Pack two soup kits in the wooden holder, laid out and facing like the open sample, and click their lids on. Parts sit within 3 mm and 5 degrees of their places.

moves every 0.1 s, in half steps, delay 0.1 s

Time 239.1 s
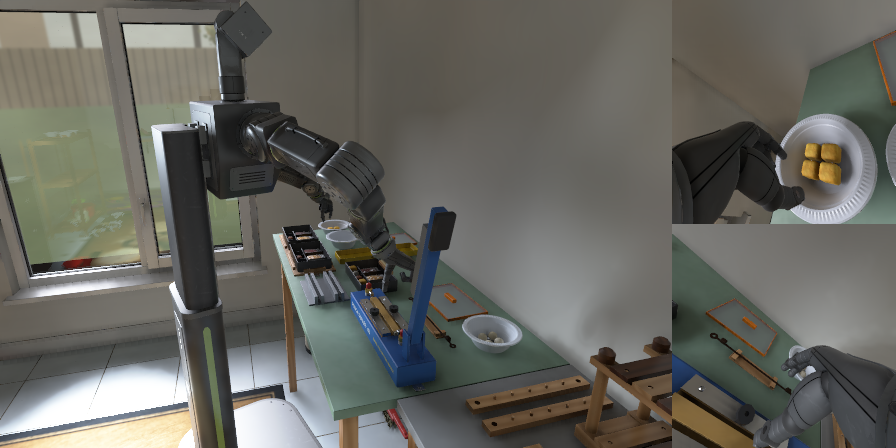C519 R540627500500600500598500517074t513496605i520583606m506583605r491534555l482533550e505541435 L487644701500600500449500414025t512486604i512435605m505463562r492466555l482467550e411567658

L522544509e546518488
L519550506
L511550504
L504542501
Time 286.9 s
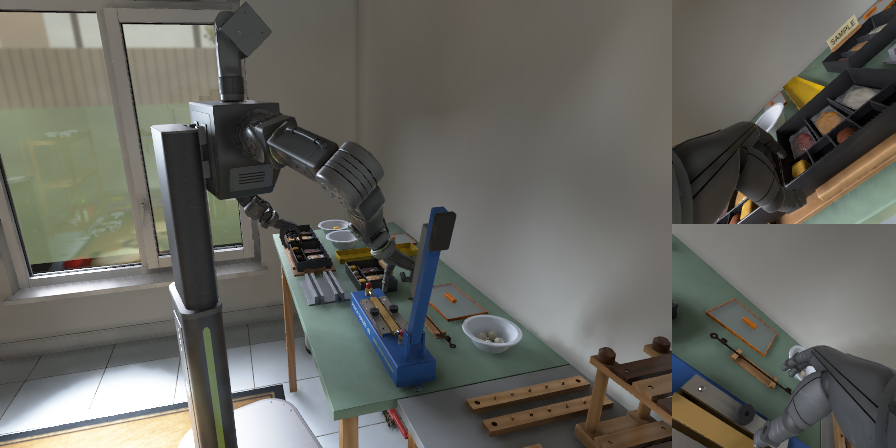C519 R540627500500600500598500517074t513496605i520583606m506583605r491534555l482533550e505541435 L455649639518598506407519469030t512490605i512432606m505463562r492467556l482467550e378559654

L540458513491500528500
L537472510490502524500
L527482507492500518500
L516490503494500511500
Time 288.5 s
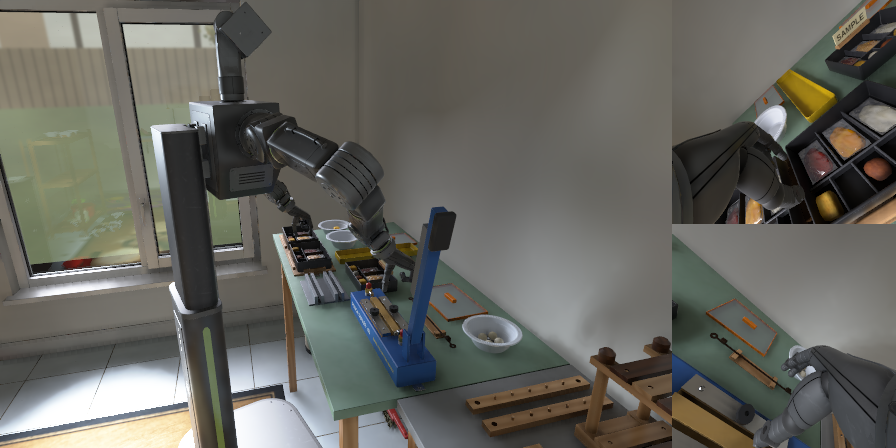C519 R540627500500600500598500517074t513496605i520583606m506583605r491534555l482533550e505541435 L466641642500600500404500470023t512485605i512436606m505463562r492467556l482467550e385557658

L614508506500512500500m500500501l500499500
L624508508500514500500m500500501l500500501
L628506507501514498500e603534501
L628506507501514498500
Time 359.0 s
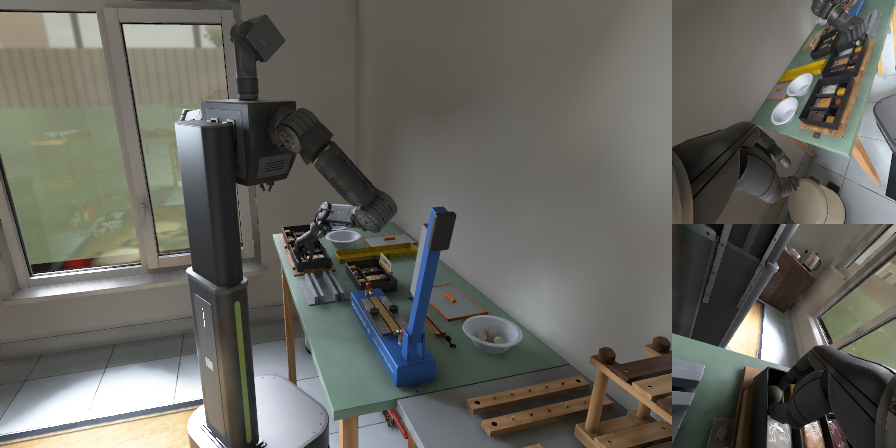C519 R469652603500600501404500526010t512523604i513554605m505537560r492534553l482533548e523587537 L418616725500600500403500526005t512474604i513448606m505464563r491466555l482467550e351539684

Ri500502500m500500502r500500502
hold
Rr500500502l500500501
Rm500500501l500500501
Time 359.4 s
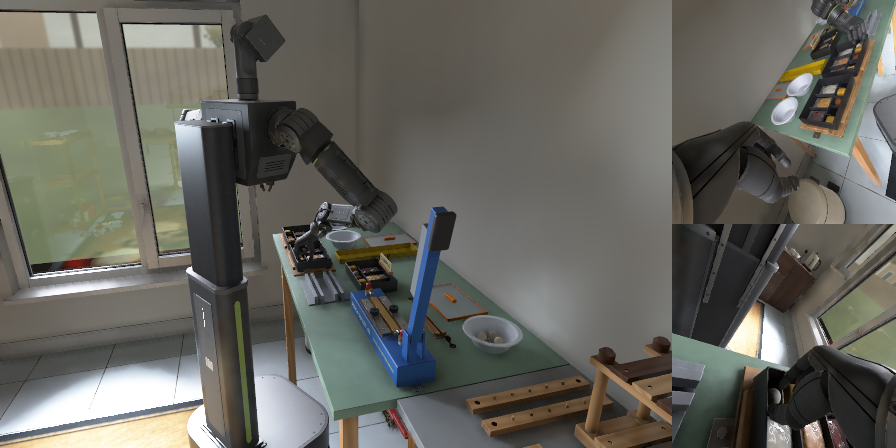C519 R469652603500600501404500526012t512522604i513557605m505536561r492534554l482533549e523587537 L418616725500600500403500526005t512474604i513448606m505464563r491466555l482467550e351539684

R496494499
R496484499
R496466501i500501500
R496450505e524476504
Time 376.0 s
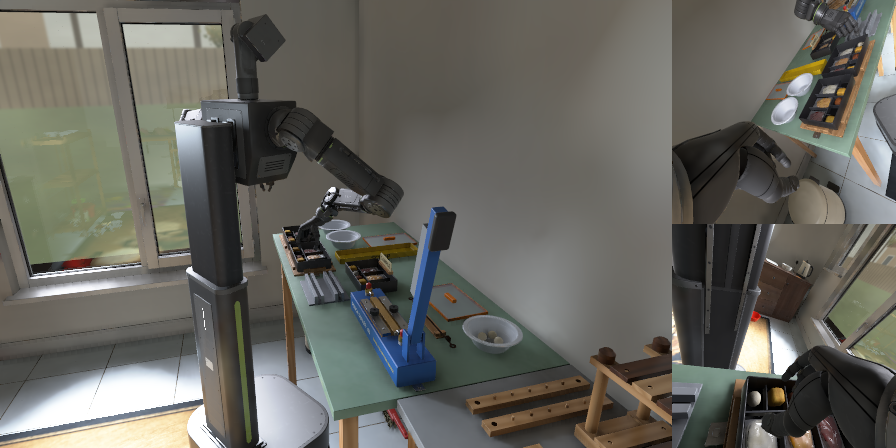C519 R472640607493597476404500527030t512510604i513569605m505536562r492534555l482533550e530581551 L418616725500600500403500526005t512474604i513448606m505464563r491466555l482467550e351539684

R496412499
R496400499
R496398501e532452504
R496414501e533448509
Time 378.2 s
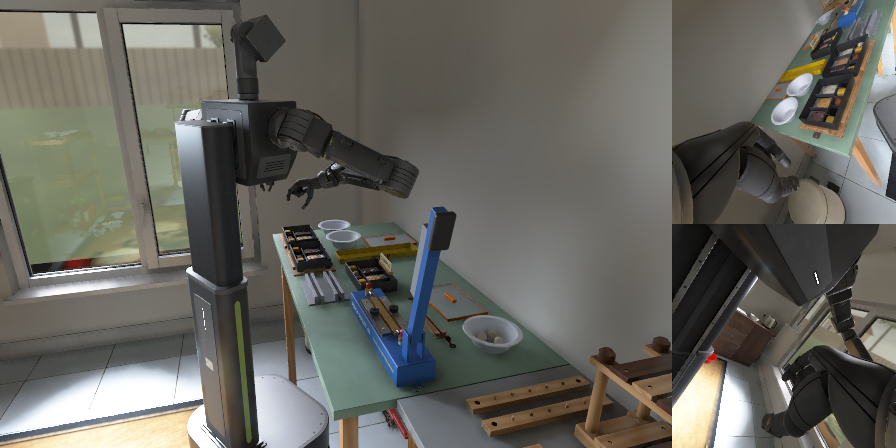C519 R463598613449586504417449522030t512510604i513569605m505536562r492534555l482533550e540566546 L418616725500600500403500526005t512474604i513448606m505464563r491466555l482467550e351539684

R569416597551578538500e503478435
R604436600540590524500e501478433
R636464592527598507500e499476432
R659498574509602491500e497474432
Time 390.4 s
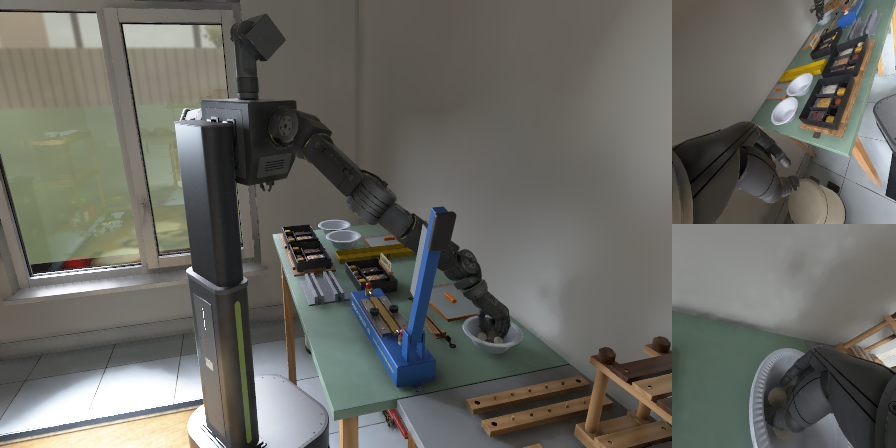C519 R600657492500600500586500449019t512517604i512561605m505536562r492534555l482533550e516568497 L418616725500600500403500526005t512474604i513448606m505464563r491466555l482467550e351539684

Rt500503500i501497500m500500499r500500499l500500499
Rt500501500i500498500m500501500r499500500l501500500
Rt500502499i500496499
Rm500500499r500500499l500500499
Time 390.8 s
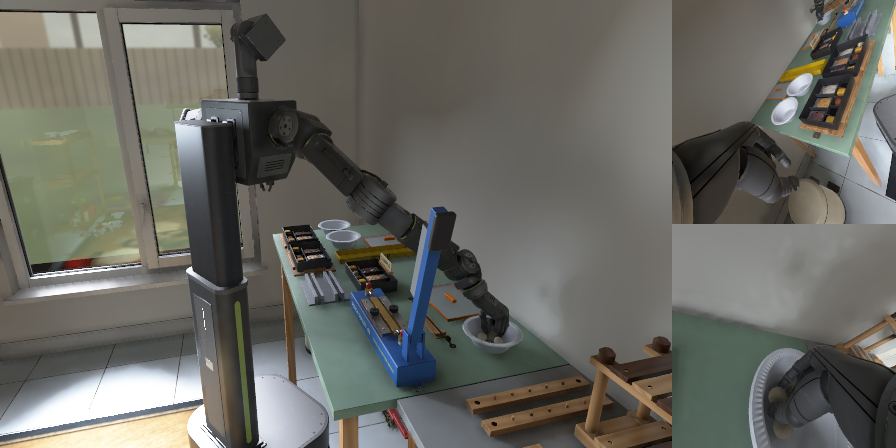C519 R600657492500600500586500449011t512523605i513556605m505536562r492534555l482533550e516568497 L418616725500600500403500526005t512474604i513448606m505464563r491466555l482467550e351539684

hold
Rm500500498r500500498l500500498
hold
hold
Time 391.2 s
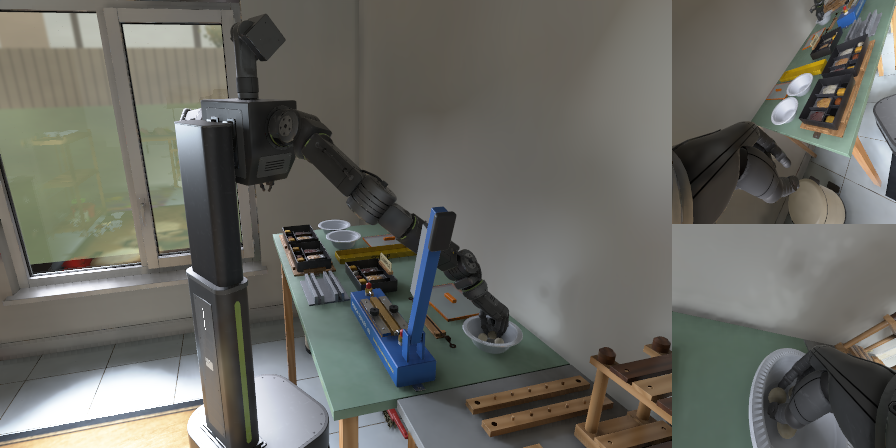C519 R600657492500600500586500449010t512523604i513554605m505537561r492534554l482533549e516568497 L418616725500600500403500526005t512474604i513448606m505464563r491466555l482467550e351539684

hold
hold
hold
hold
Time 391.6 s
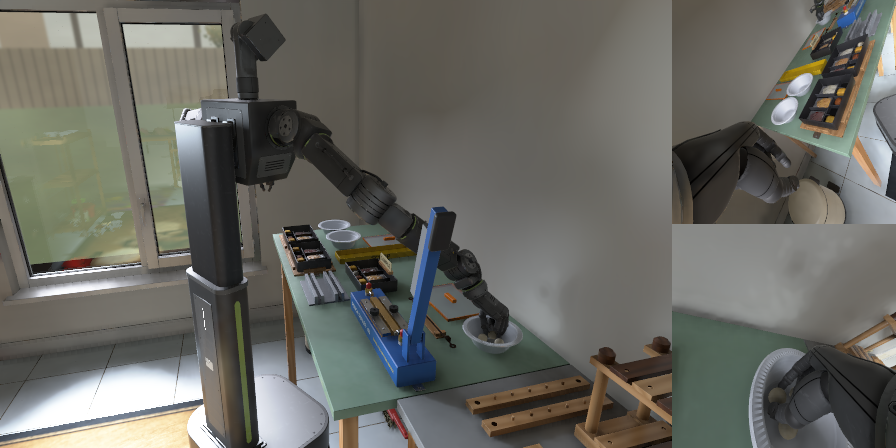C519 R600657492500600500586500449010t512523604i513554605m505537560r491534553l482533548e516568497 L418616725500600500403500526005t512474604i513448606m505464563r491466555l482467550e351539684

R490478499
R490458499
R487428500
R484408505498496499500
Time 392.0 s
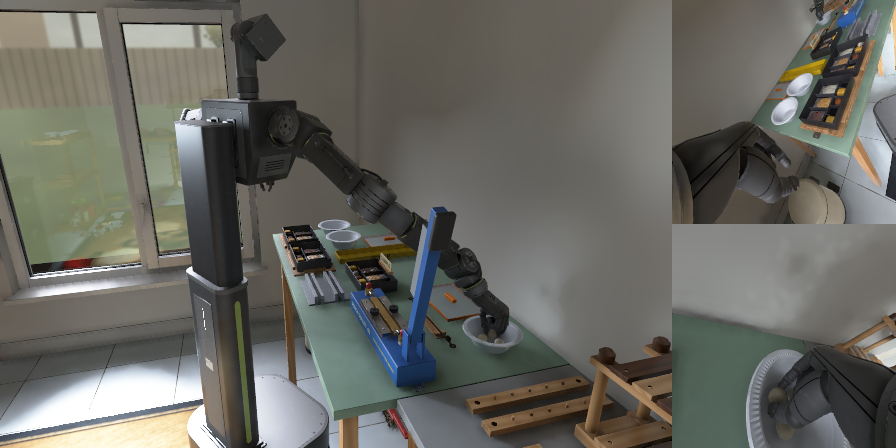C519 R600655491500600500586500449009t512523604i513554605m505537560r491534553l482533548e516566495 L418616725500600500403500526005t512474604i513448606m505464563r491466555l482467550e351539684

R474406521498488499500
R466418539500480500500
R460436556502474501500
R453452573501466503500
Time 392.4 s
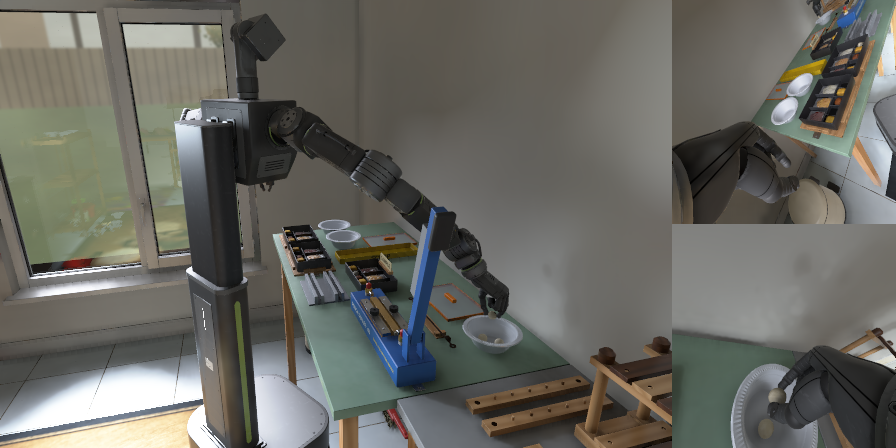C519 R599642494501600499589499453009t512523604i513554605m505537560r491534553l482533548e518549489 L418616725500600500403500526005t512474604i513448606m505464563r491466555l482467550e351539684

R446464587501458503500e475496479
R441476596502452501500e470516482
R441486601502448501500e474526489
R443494601502446501500e480528496
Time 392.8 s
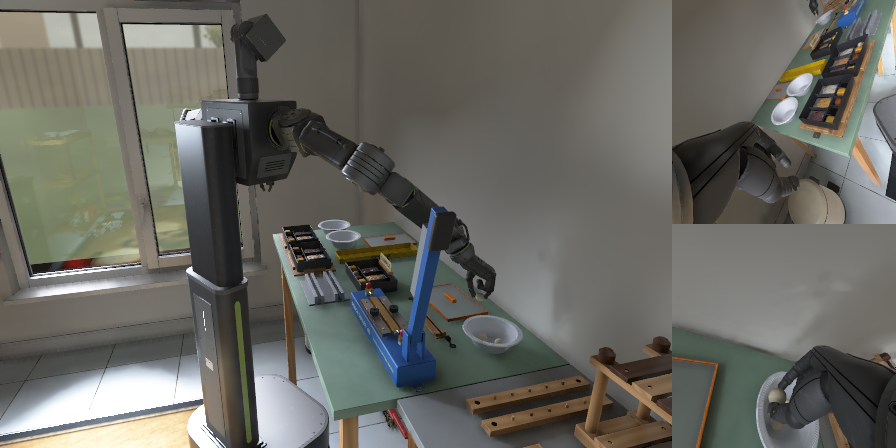C519 R592636506500600499596499472009t512523604i513554605m505537560r491534553l482533548e512547484 L418616725500600500403500526005t512474604i513448606m505464563r491466555l482467550e351539684

R445498602502446501500e489532503
R445502602502446501500e494534506
R443502601502448501500e499534510
R443502601502448501500e506526513
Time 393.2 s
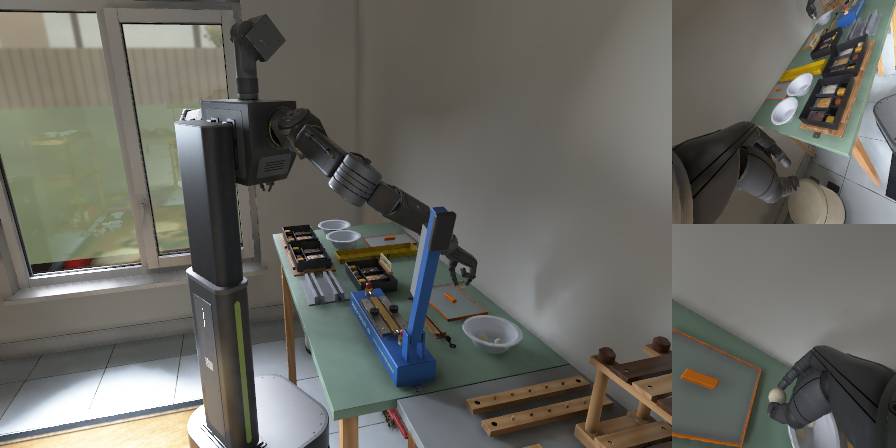C519 R585635522501600499600499501009t512523604i513554605m505537560r491534553l482533548e505553482 L418616725500600500403500526005t512474604i513448606m505464563r491466555l482467550e351539684

R443500601502448501500e522510516
R441502601502448501500
R441502601499446502500
R440502598499448502500
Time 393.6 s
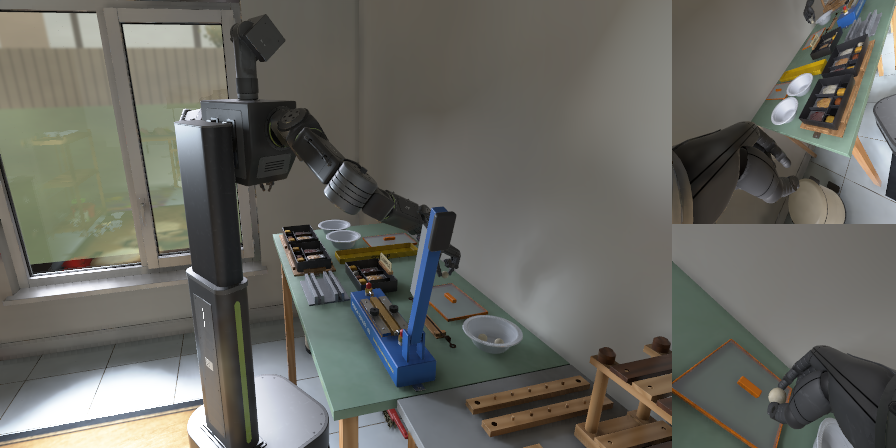C519 R577635537501600499596499529009t512523604i513554605m505537560r491534553l482533548e504557482 L418616725500600500403500526005t512474604i513448606m505464563r491466555l482467550e351539684

R438502597501448503500
R435500594501448503500
R431500593501446503500
R427500592501446503500
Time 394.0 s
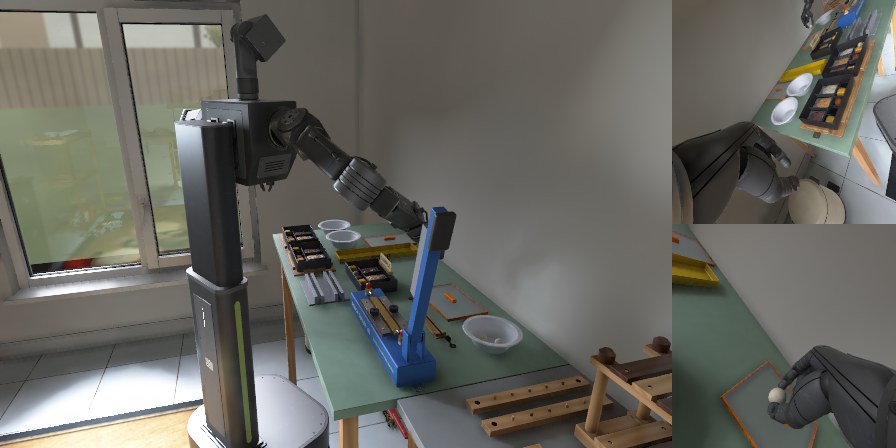C519 R568635553501600499584500555009t512523604i513554605m505537560r491534553l482533548e509555485 L418616725500600500403500526005t512474604i513448606m505464563r491466555l482467550e351539684

R426500589500448500500
R425500587500448500500
R425500585500448500500
R424500584499446502500
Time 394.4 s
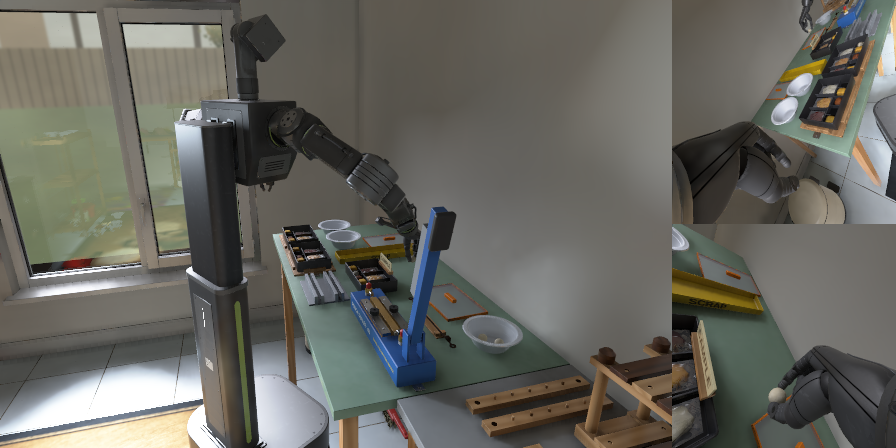C519 R558635568501600499565500576009t512523604i513554605m505537560r491534553l482533548e516554489 L418616725500600500403500526005t512474604i513448606m505464563r491466555l482467550e351539684

R421500585501446503500
R419500585501448503500
R417502584502448501500
R415502585500448500500
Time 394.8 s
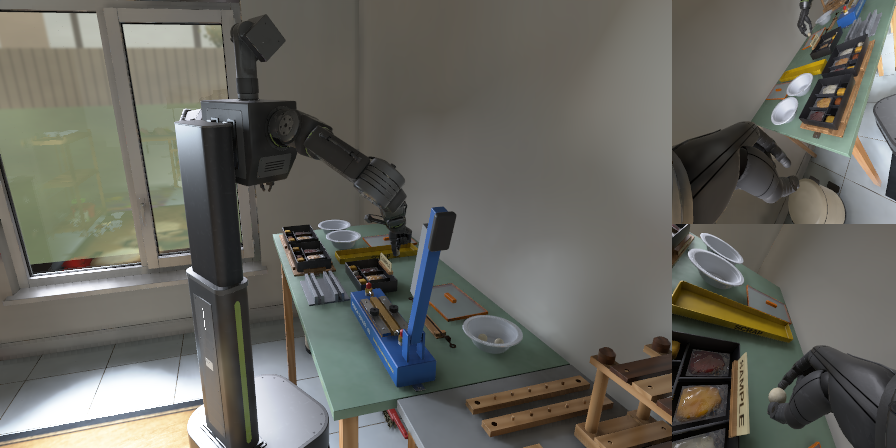C519 R547635582500600499540501592009t512523604i513554605m505537560r491534553l482533548e520558495 L418616725500600500403500526005t512474604i513448606m505464563r491466555l482467550e351539684

R411502584500448500500
R409500584499448502500
R408500581499448502500
R406500578500446500500
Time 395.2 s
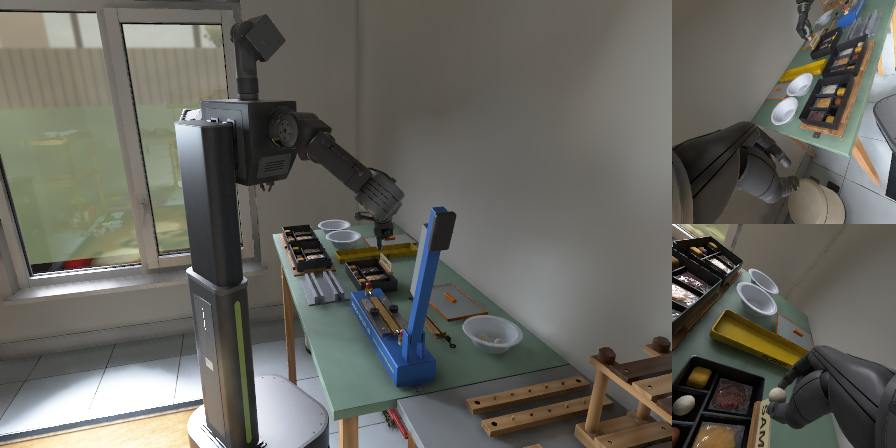C519 R534635596501600499513501599009t512523604i513554605m505537560r491534553l482533548e521568502 L418616725500600500403500526005t512474604i513448606m505464563r491466555l482467550e351539684

R405502578500448500500
R403502577500448500500
R399502576499448502500
R397502575500448500500
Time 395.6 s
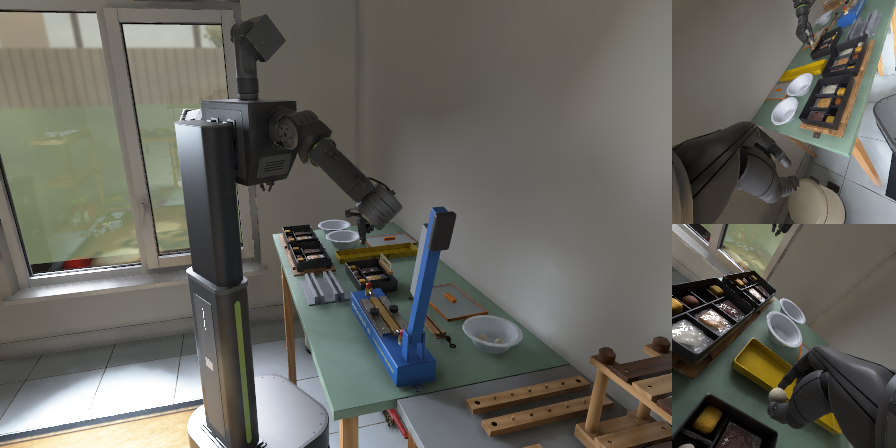C519 R519636608501600499484501599009t512523604i513554605m505537560r491534553l482533548e522578513 L418616725500600500403500526005t512474604i513448606m505464563r491466555l482467550e351539684

R395502575499448502500
R396500573500448500500
R396500573500448500500
R394500572500448500500
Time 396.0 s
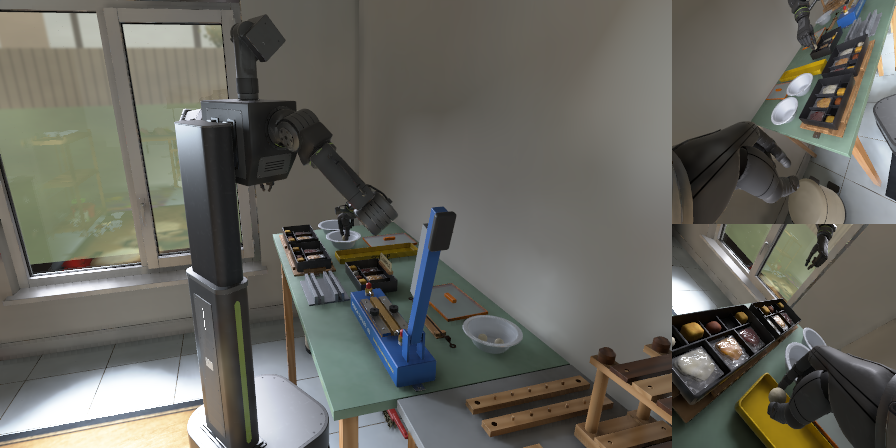C519 R503636620501600499456501590009t512523604i513554605m505537560r491534553l482533548e522586528 L418616725500600500403500526005t512474604i513448606m505464563r491466555l482467550e351539684

R394502572500448500500e496518613
R394502572499448502500e493512616
R394502572500450500500
R394500572500450500500
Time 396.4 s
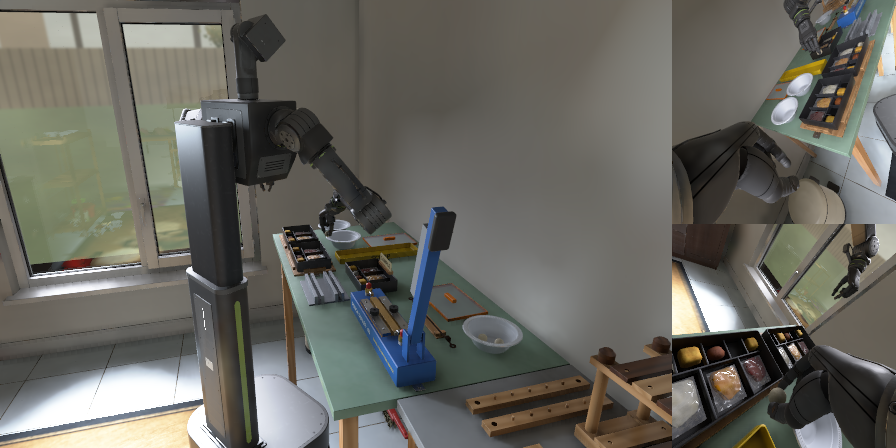C519 R487636632501600499433501574009t512523604i513554605m505537560r491534553l482533548e520591545 L418616725500600500403500526005t512474604i513448606m505464563r491466555l482467550e351539684

R397500569500450500500
R419500553500462500500
hold
R477500511500490500500
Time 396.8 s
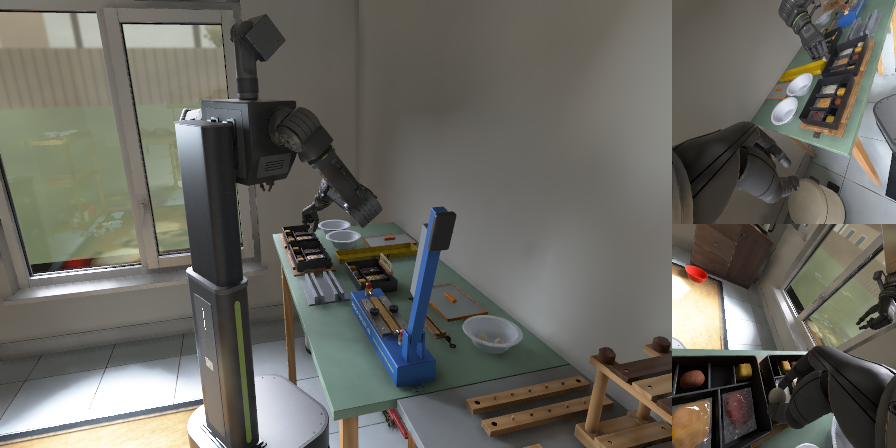C519 R472636643501600499415501553009t512523604i513554605m505537560r491534553l482533548e515592564 L418616725500600500403500526005t512474604i513448606m505464563r491466555l482467550e351539684

hold
hold
hold
hold
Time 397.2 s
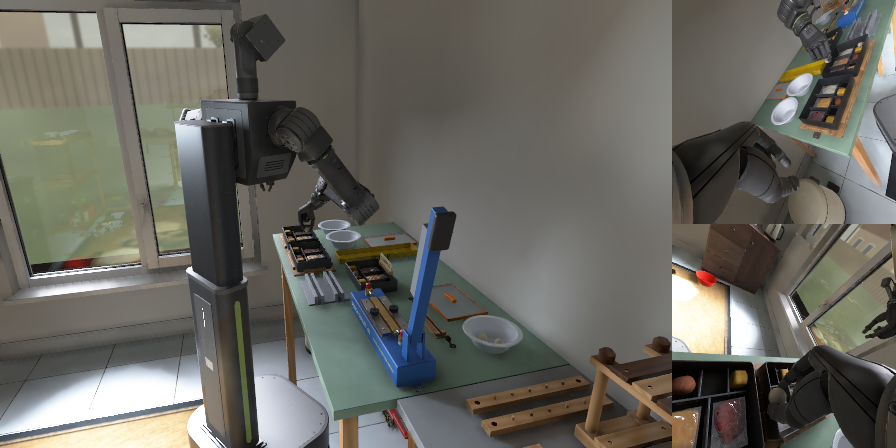C519 R469636645501600499413501549009t512523604i513554605m505537560r491534553l482533548e514592567 L418616725500600500403500526005t512474604i513448606m505464563r491466555l482467550e351539684

hold
R498504499
R498506499
hold
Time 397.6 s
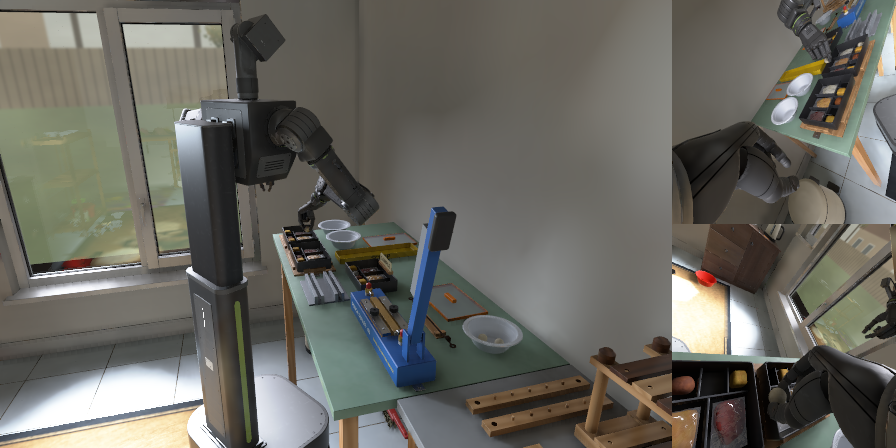C519 R469636645501600499413501549009t512523604i513554605m505537560r491534553l482533548e514592567 L418616725500600500403500526005t512474604i513448606m505464563r491466555l482467550e351539684

hold
hold
R463502522500484500500
R435504544500470500500e485478577
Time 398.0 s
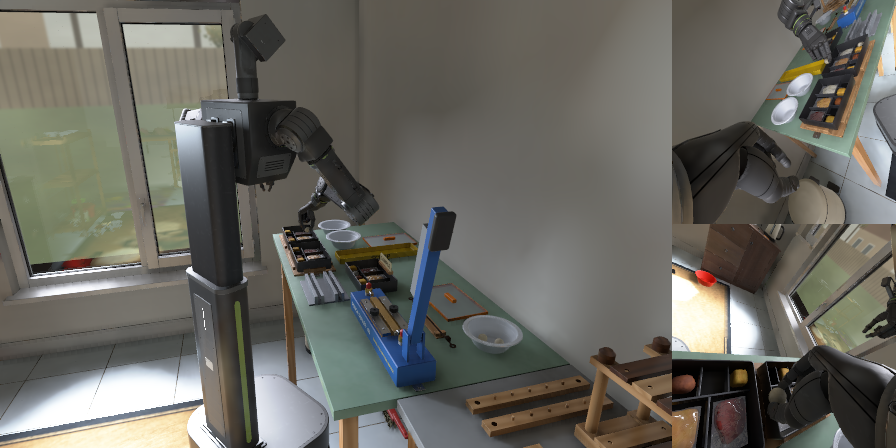C519 R469636645501600499413501549009t512523604i513554605m505537560r491534553l482533548e513592567 L418616725500600500403500526005t512474604i513448606m505464563r491466555l482467550e351539684

R418518555500462500500e471476600
R423532553500464500500e464478589
R446544535500474500500
R468544519
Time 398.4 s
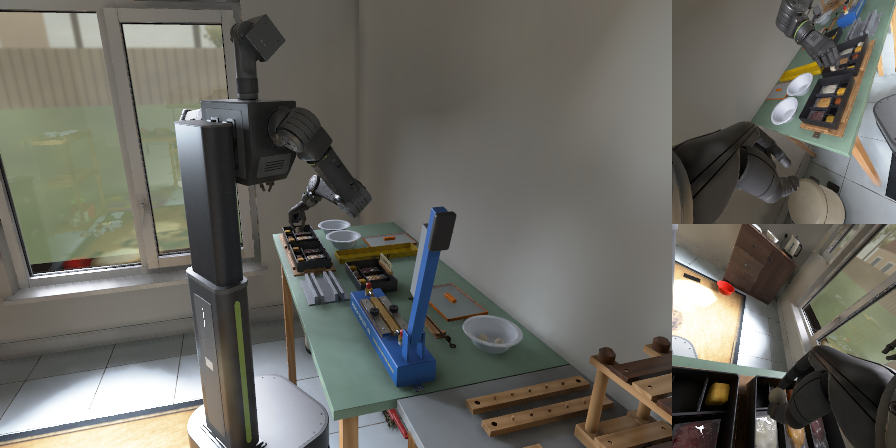C519 R458640653501600499405501532009t512523604i513554605m505537560r491534553l482533548e509590580 L418616725500600500403500526005t512474604i513448606m505464563r491466555l482467550e351539684

R485532506
hold
R496508499
hold
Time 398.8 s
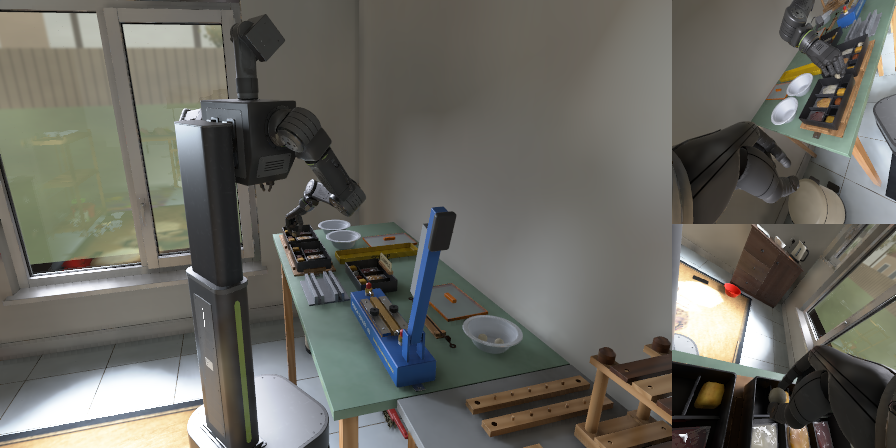C519 R456644655501600499404501528009t512523604i513554605m505537560r491534553l482533548e504590584 L418616725500600500403500526005t512474604i513448606m505464563r491466555l482467550e351539684

hold
hold
hold
hold
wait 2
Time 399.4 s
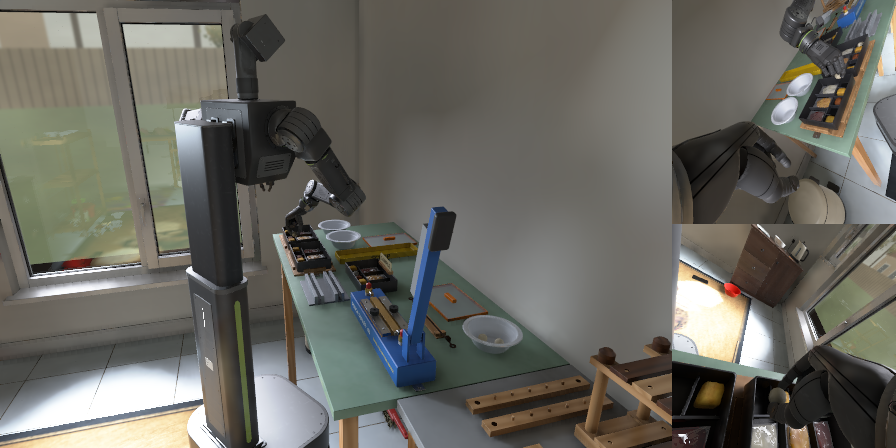C519 R456644655501600499404501528009t512523604i513554605m505537560r491534553l482533548e504590584 L418616725500600500403500526005t512474604i513448606m505464563r491466555l482467550e351539684

R496510499
R497518497
R497530495502498501500
R499534496
R499532497
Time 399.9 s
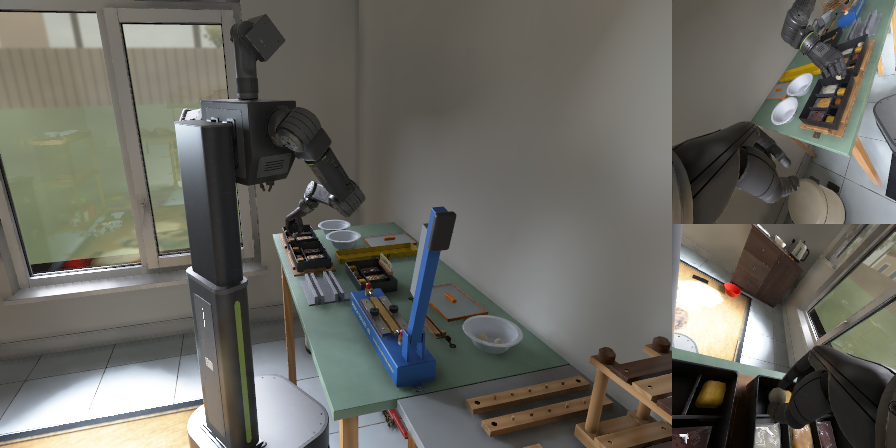C519 R455647654500600499404501528009t512523604i513554605m505537560r491534553l482533548e504591584 L418616725500600500403500526005t512474604i513448606m505464563r491466555l482467550e351539684

R498526499500500500500
hold
R496510499
hold
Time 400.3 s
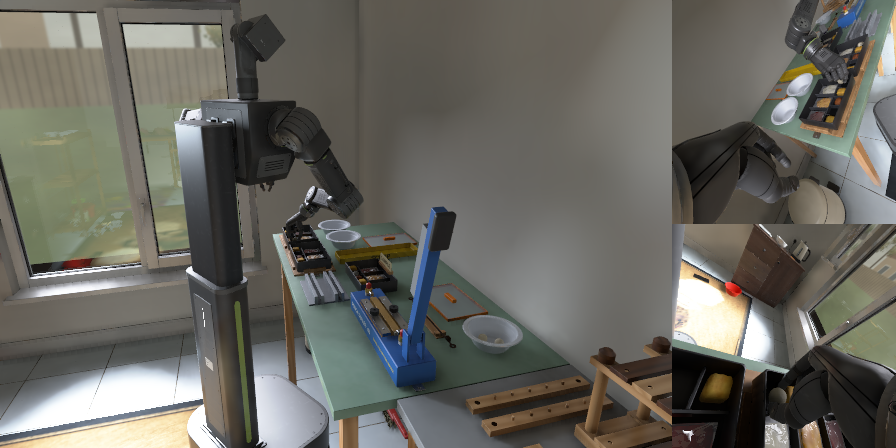C519 R456651654500600500404500527009t512523604i513554605m505537560r491534553l482533548e502592583 L418616725500600500403500526005t512474604i513448606m505464563r491466555l482467550e351539684

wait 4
R498500499
hold
hold
Rt500501500i500499500
Rt501500500i500499500
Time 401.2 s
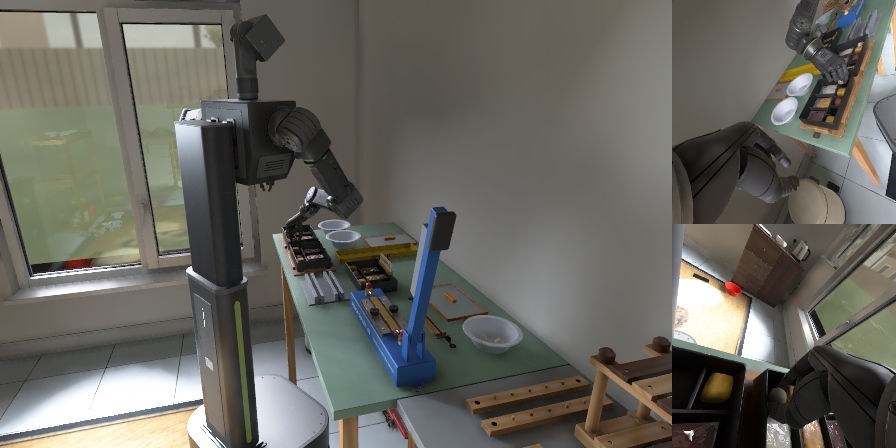C519 R456651654500600500404500527009t512523604i513554605m505537560r491534553l482533548e502592583 L418616725500600500403500526005t512474604i513448606m505464563r491466555l482467550e351539684

Rt500499500i500501500
Rt500498500i500502500
hold
Ri500503500m500500501r500500501l500500501
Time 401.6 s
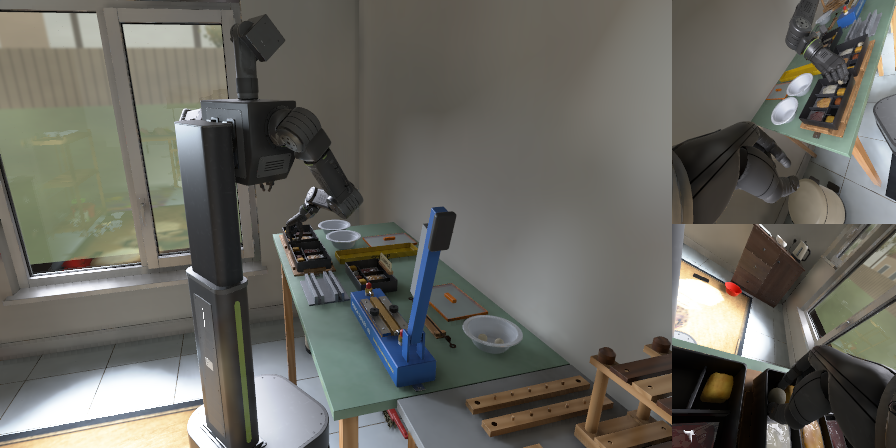C519 R456651654500600500404500527011t513522604i513555605m505537560r491534553l482533548e502592583 L418616725500600500403500526005t512474604i513448606m505464563r491466555l482467550e351539684

hold
Rm500500502r500500502
Rl501500501
hold
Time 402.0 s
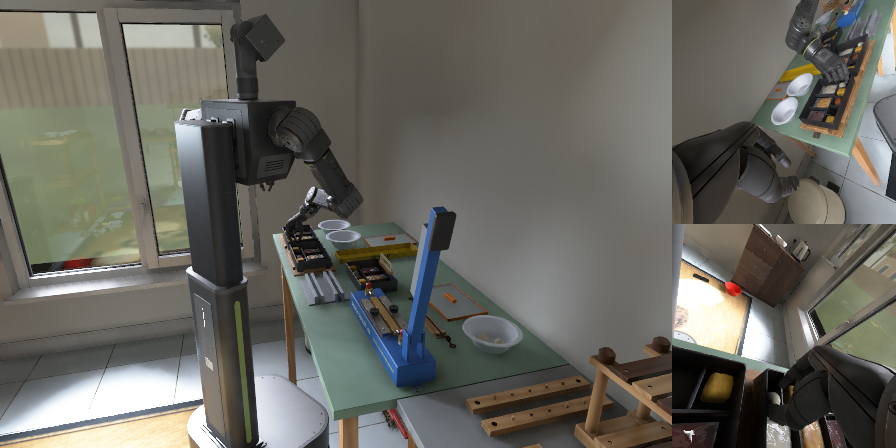C519 R456651654500600500404500527013t513521604i513557605m505537561r491534554l482533549e502592583 L418616725500600500403500526005t512474604i513448606m505464563r491466555l482467550e351539684

hold
Rl500500501
R498496499
R498486499
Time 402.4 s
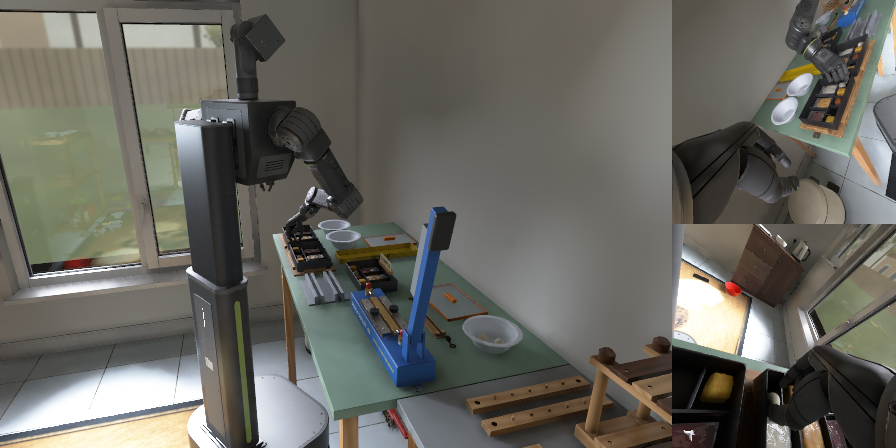C519 R456651654500600500404500527013t513521604i513557605m505537562r491534555l482533550e502592583 L418616725500600500403500526005t512474604i513448606m505464563r491466555l482467550e351539684

R493474502
R486460510
R475456523
R465458535
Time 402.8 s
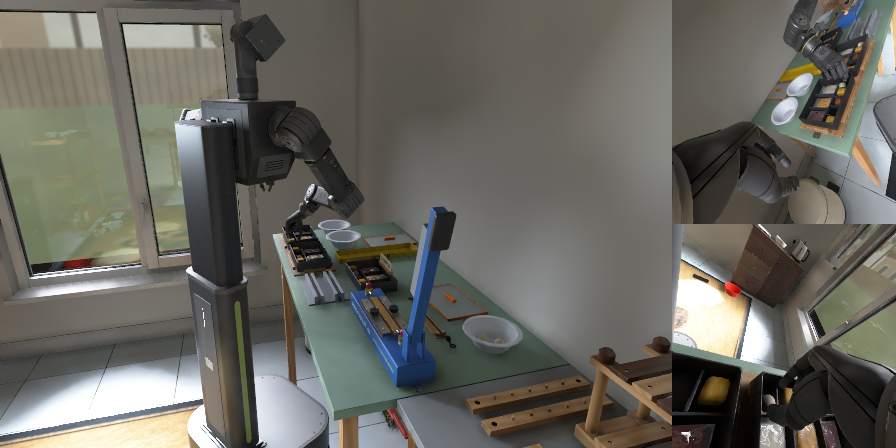C519 R455648655500600500404500527013t513521604i513557605m505537562r491534555l482533550e503591584 L418616725500600500403500526005t512474604i513448606m505464563r491466555l482467550e351539684

R462468538
R466476533e491478539
R475486523e499480529
R485492512
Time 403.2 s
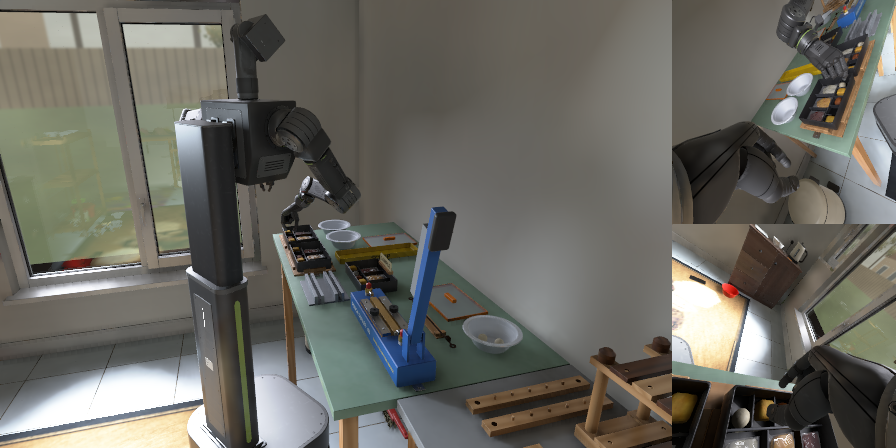C519 R450642660500600500404500527013t513521604i513557605m505537562r491534555l482533550e500589589 L418616725500600500403500526005t512474604i513448606m505464563r491466555l482467550e351539684

hold
hold
hold
hold
hold
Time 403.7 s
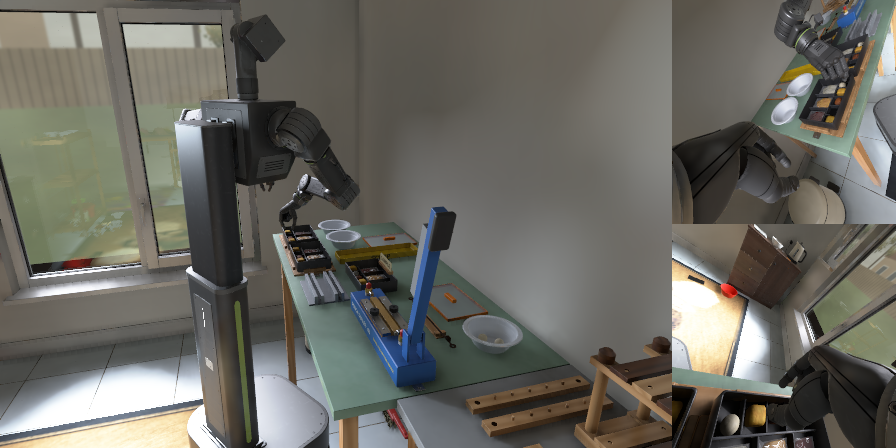C519 R449640662500600500404500527013t513521604i513557605m505537562r491534555l482533550e500587592 L418616725500600500403500526005t512474604i513448606m505464563r491466555l482467550e351539684

hold
R499506497t500494500i500506500
R499510496t500489500i500511500e515492499
R503516492e518490497
R503520491e520490498
R504524489
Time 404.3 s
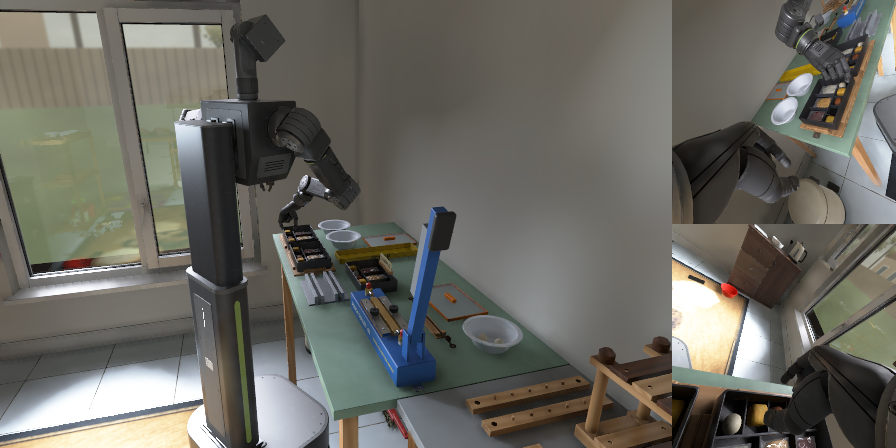C519 R449641661500600500404500527026t512513604i513566605m505537562r491534555l482533550e501587592 L418616725500600500403500526005t512474604i513448606m505464563r491466555l482467550e351539684

R504528489
R501532490
R501534492
R500534494
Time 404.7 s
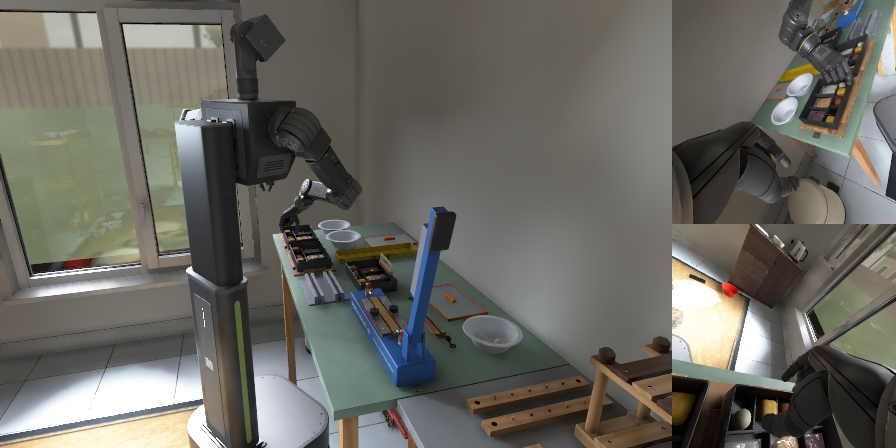C519 R450645660500600500404500527030t512510604i513568605m505537562r491534555l482533550e502587591 L418616725500600500403500526005t512474604i513448606m505464563r491466555l482467550e351539684

R499530497
R498526499
R496522499
R496518499
